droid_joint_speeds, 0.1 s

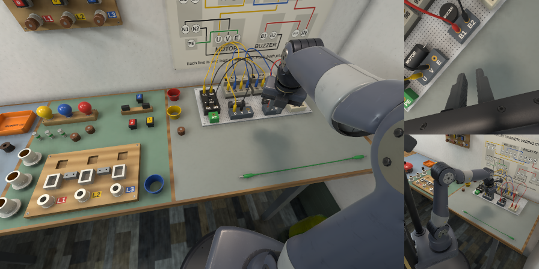R joints -15 16 87 -5 60 19, 508 104 121, 30 0 -95, -4 -100 -1, 17. Torso joints 327. Base. Head 20 52. Camera 11 179 545, 58 21 -79, 34 -94 0

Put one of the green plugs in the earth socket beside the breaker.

[0.03, 0.11, -0.14, 0.23, 0.71, 0.45, 0.85, 0.000, 0.000, 0.000, 0.00, 0.00, 0.00]
